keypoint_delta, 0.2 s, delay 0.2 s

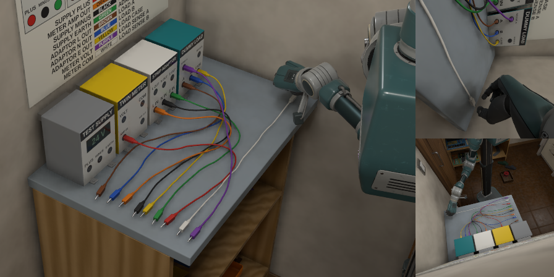R 298 1064 1518, 35 70 63, -87 -2 50, 8, tips 15 30 124, 16 64 126, 6 43 74, -10 40 66, -21 39 60. Base. Camera 1104, 4 63 77, 100 -6 0

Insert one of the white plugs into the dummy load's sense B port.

R500519501498500501498500500t500500500i500500500m500499500r500500500l500500500 B500500500
